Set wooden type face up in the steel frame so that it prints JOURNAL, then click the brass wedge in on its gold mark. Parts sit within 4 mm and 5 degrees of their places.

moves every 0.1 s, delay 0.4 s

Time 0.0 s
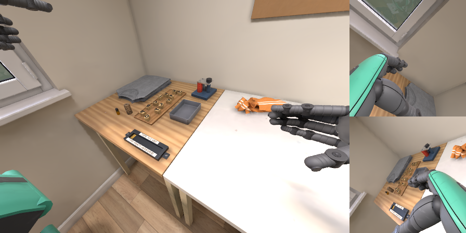C539 R542541285404516521522508597096t515488623i521606624m504606625r487607622l472604602e598591189 L426494330519523595598487484096t515512623i521394624m504394625r487393622l472396602e376522250 E526527

hold
E510504
E534514
E567529
E600543
E623553
E632557
E625553
E601543
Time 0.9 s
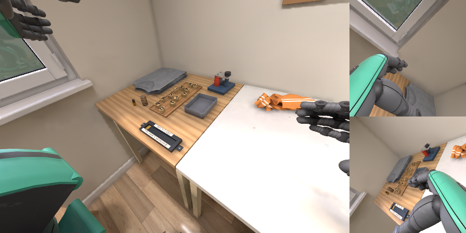C543 R554540275411516542543508590096t515488623i521606624m504606625r487607622l472604602e587589170 L450493344539523589592486463096t515512623i521394624m504394625r487393622l472396602e384521278 E539532

E566528
hold
hold
hold
hold
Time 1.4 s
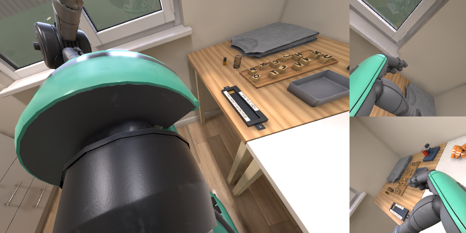C549 R572538239450516585587508549096t515488623i521606624m504606625r487607622l472604602e539587133 L526490354583523550554486417096t515512623i521394624m504394625r487393622l472396602e434518338 E573547

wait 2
E499500
E487501
E460504
E426508
E394511
E375513
